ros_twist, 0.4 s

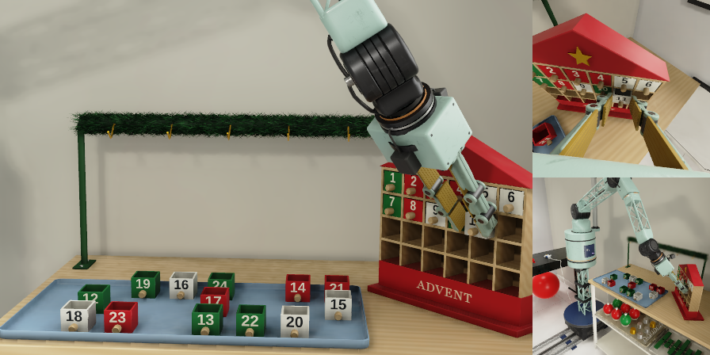R 1075 -27 183, 50 45 -74, 66 -75 0, 43. Base. Camera 796 -1362 448, -4 99 -15, 100 4 1

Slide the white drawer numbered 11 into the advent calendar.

twist: {linear: {x: 0.003, y: 0.003, z: 0.000}, angular: {x: 0.00, y: 0.00, z: 0.00}}
gripper: {position: 0.033}
cmd_vel: {linear: {x: 0.000, y: 0.000}, angular: {z: 0.000}}
